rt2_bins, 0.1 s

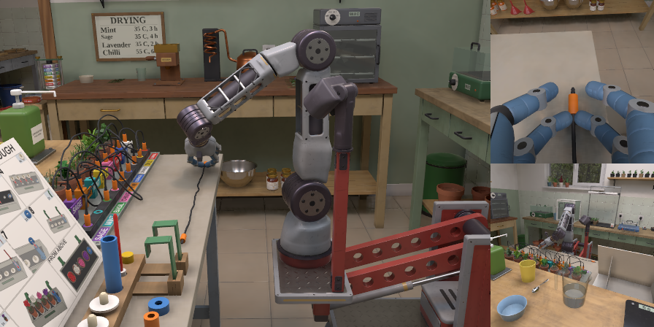R 614 -130 835, 0 -76 -65, -100 0 -1, 29, tips 18 -22 147, 18 23 147, -18 10 145, -18 -8 144. Base. Camera 437 1382 1295, 3 -95 -30, -100 -2 -2

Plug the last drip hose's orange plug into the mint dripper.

0 134 136 142 137 121 121 197 128 128 128 128 128 128 128 128 128 128 128 128 128 128 128
